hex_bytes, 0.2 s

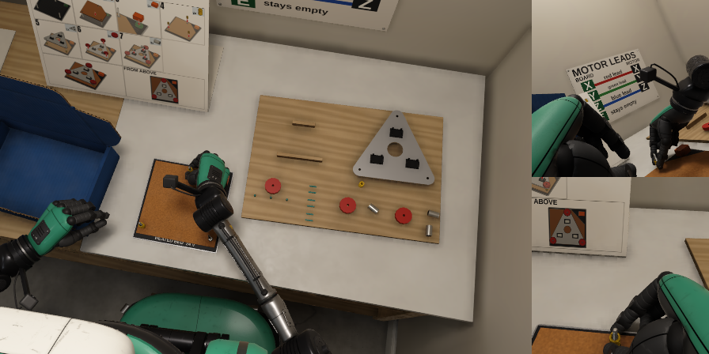R -180 1120 379, -52 82 22, 39 0 92, 2, tips 15 34 125, 16 57 126, 6 45 64, -10 43 56, -22 42 52. L -344 1013 233, 68 64 36, -41 73 -55, 0, tips 15 -36 125, 16 -57 125, 6 -44 74, -10 -40 66, -22 -39 60. Base. Camera 1146, 0 95 31, 100 0 0

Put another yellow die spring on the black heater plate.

800800800800800800F437FE7E87FF7FF817802800800800800800800800800800800800800800800800FFF800800800800800800800800800800800800800800800800800800
